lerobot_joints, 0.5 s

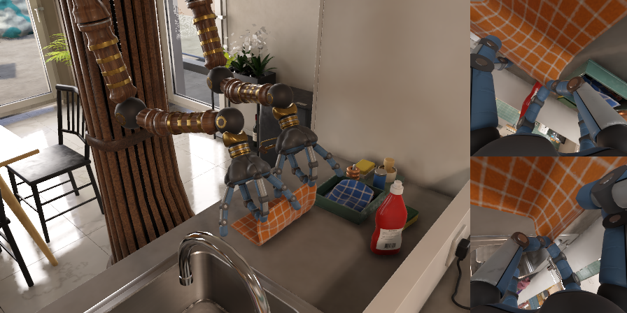R joints -44 8 41 99 -23 -70 29, 734 -251 1008, 56 -26 -79, 71 -34 62, 0, tips 0 -9 175, 115 0 177, 1 7 175, -116 0 177. L joints -11 15 -13 89 4 -66 -1, 768 -39 1023, 56 -26 -79, -71 34 -61, 0, tips 0 7 176, 115 0 177, 1 -8 175, -115 0 177. Torso joints 631. Base. Camera 1223 -991 1686, -54 69 -48, 80 60 -3
{"right_j1.pos": -44.4, "right_j2.pos": 7.6, "right_j3.pos": 41.0, "right_j4.pos": 98.6, "right_j5.pos": -22.7, "right_j6.pos": -70.3, "right_j7.pos": 28.6, "right_grip.pos": 0, "right_thumb_x.pos": 0.0, "right_thumb_y.pos": -8.8, "right_thumb_z.pos": 175.3, "right_index_x.pos": 115.4, "right_index_y.pos": 0.0, "right_index_z.pos": 177.1, "right_middle_x.pos": 0.7, "right_middle_y.pos": 6.9, "right_middle_z.pos": 174.6, "right_ring_x.pos": -115.5, "right_ring_y.pos": 0.0, "right_ring_z.pos": 176.8, "left_j1.pos": -10.9, "left_j2.pos": 15.3, "left_j3.pos": -13.0, "left_j4.pos": 89.1, "left_j5.pos": 4.1, "left_j6.pos": -65.9, "left_j7.pos": -1.0, "left_grip.pos": 0, "left_thumb_x.pos": 0.0, "left_thumb_y.pos": 7.3, "left_thumb_z.pos": 175.7, "left_index_x.pos": 115.0, "left_index_y.pos": -0.4, "left_index_z.pos": 177.1, "left_middle_x.pos": 1.3, "left_middle_y.pos": -8.0, "left_middle_z.pos": 175.3, "left_ring_x.pos": -115.4, "left_ring_y.pos": -0.1, "left_ring_z.pos": 176.9, "t1.pos": 631.4, "forward.pos": 0.0, "left.pos": 0.0, "turn_left.pos": 0.0}

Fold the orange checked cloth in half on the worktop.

{"right_j1.pos": -47.2, "right_j2.pos": 2.1, "right_j3.pos": 38.9, "right_j4.pos": 102.9, "right_j5.pos": -21.9, "right_j6.pos": -72.9, "right_j7.pos": 34.3, "right_grip.pos": 0, "right_thumb_x.pos": 0.0, "right_thumb_y.pos": 4.2, "right_thumb_z.pos": 167.3, "right_index_x.pos": 115.6, "right_index_y.pos": 0.0, "right_index_z.pos": 177.0, "right_middle_x.pos": 0.1, "right_middle_y.pos": -12.5, "right_middle_z.pos": 160.4, "right_ring_x.pos": -116.1, "right_ring_y.pos": 0.0, "right_ring_z.pos": 176.3, "left_j1.pos": -10.1, "left_j2.pos": 10.3, "left_j3.pos": -13.0, "left_j4.pos": 94.6, "left_j5.pos": 4.1, "left_j6.pos": -67.0, "left_j7.pos": -2.8, "left_grip.pos": 0, "left_thumb_x.pos": 0.0, "left_thumb_y.pos": -6.7, "left_thumb_z.pos": 166.3, "left_index_x.pos": 115.0, "left_index_y.pos": -0.3, "left_index_z.pos": 177.0, "left_middle_x.pos": 0.0, "left_middle_y.pos": 13.3, "left_middle_z.pos": 160.2, "left_ring_x.pos": -116.0, "left_ring_y.pos": -0.1, "left_ring_z.pos": 177.0, "t1.pos": 631.4, "forward.pos": 0.1, "left.pos": 0.0, "turn_left.pos": 0.0}
